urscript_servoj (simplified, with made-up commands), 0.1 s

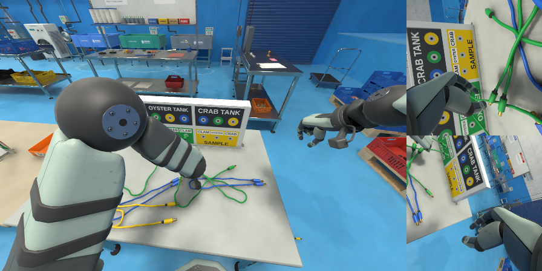R joints 160 51 51 109 67 -18 -62, 478 -275 1076, 8 -19 -98, 91 42 0, 10, tips 13 23 105, 13 56 105, 5 37 63, -8 34 55. L joints 143 -10 31 121 42 23 -16, 518 121 883, 34 54 -77, -87 50 -4, 11, tips 13 -23 104, 13 -56 105, 6 -37 62, -8 -34 56. Torso joints 628. Base. Head 7 41. Camera 137 8 1369, 74 9 -66, 12 -99 0
right: servoj([2.7898, 0.8971, 0.8987, 1.8990, 1.1657, -0.3105, -1.0897])
right: rq_move(223)
right: set_thumb([0.013, 0.023, 0.105])
right: set_index([0.013, 0.056, 0.105])
right: set_middle([0.005, 0.037, 0.063])
right: set_ring([-0.008, 0.034, 0.055])
left: servoj([2.4910, -0.1757, 0.5339, 2.1174, 0.7391, 0.4099, -0.2821])
left: rq_move(219)
left: set_thumb([0.013, -0.023, 0.104])
left: set_index([0.013, -0.056, 0.105])
left: set_middle([0.006, -0.037, 0.062])
left: set_ring([-0.008, -0.034, 0.056])
set_torso([0.628])
set_base([0.000, 0.000, 0.0000])
set_head([0.1156, 0.7230])

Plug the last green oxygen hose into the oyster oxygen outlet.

right: servoj([2.7896, 0.8949, 0.8989, 1.8955, 1.1660, -0.3126, -1.0910])
right: rq_move(224)
right: set_index([0.013, 0.055, 0.106])
right: set_middle([0.005, 0.036, 0.063])
right: set_ring([-0.008, 0.034, 0.056])
left: servoj([2.4371, -0.1979, 0.5398, 2.0973, 0.7891, 0.4431, -0.2590])
left: rq_move(212)
left: set_thumb([0.013, -0.021, 0.104])
left: set_index([0.012, -0.058, 0.105])
set_torso([0.627])
set_base([0.000, 0.000, -0.0002])
